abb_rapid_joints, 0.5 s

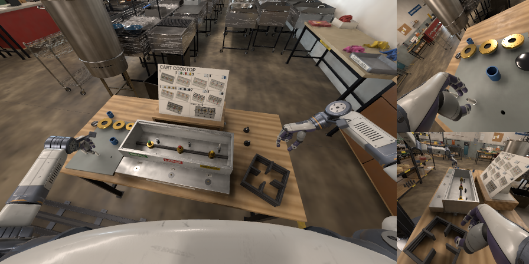R joints 37 66 -42 77 118 -88 -52, 442 -389 1012, -44 23 -87, 46 89 0, 17, tips 15 24 124, 15 70 125, 6 43 74, -10 40 66, -21 39 59. L joints 1 49 4 82 30 -56 32, 503 591 883, -1 1 -100, -82 -57 0, 26, tips 15 -26 124, 24 -68 126, 7 -67 126, -10 -40 66, -22 -39 59. Torso joints 819. Base. Head 0 52. Camera 125 0 1523, 62 0 -79, 0 -100 0
T_ROB_R: MoveAbsJ [37.5,66.4,-41.5,77.2,118.3,-88.1,-52.3], vmax, fine, tool0;
T_ROB_R: g_MoveTo 17.3;
T_ROB_R: Set_thumb [14.9,24.2,124.2];
T_ROB_R: Set_index [15.0,69.5,125.2];
T_ROB_R: Set_middle [6.2,43.5,73.9];
T_ROB_R: Set_ring [-10.0,40.4,65.8];
T_ROB_R: Set_little [-21.0,39.3,59.3];
T_ROB_L: MoveAbsJ [1.2,49.2,3.5,82.2,29.9,-56.4,32.1], vmax, fine, tool0;
T_ROB_L: g_MoveTo 26.5;
T_ROB_L: Set_thumb [14.9,-26.0,124.3];
T_ROB_L: Set_index [24.0,-67.8,125.5];
T_ROB_L: Set_middle [6.5,-67.3,125.7];
T_ROB_L: Set_ring [-9.8,-40.2,66.2];
T_ROB_L: Set_little [-21.5,-39.1,59.4];
Set_torso [818.8];
Set_base [0.0,0.0,0.0];
Set_head [-0.1,52.0];

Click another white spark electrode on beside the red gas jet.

T_ROB_R: g_MoveTo 17.1;
T_ROB_R: Set_thumb [14.7,24.3,124.2];
T_ROB_R: Set_index [14.9,68.5,125.4];
T_ROB_R: Set_middle [6.1,43.6,74.2];
T_ROB_R: Set_ring [-10.1,40.5,65.8];
T_ROB_R: Set_little [-20.7,39.3,59.4];
T_ROB_L: MoveAbsJ [1.1,47.9,3.1,80.1,29.4,-53.6,31.6], vmax, fine, tool0;
T_ROB_L: g_MoveTo 24.6;
T_ROB_L: Set_thumb [14.9,-28.6,124.3];
T_ROB_L: Set_index [24.0,-64.7,125.5];
T_ROB_L: Set_middle [6.5,-64.3,125.7];
T_ROB_L: Set_ring [-9.8,-40.2,65.9];
T_ROB_L: Set_little [-21.4,-39.1,59.3];
